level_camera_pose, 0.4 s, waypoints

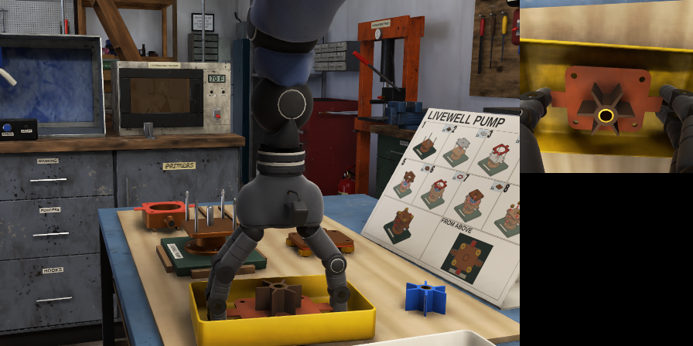R 27 298 747, 0 100 0, -98 0 -20, 140, tips 0 -82 177, 15 80 179, -15 81 178. Base. Camera 331, 0 16 99, 100 -1 0
R507575437500600500402500480140t500500500i500500500m500500500 B500500500

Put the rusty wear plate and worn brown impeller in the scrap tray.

R507571437500600500402500480148t500496500i500504500m500503500
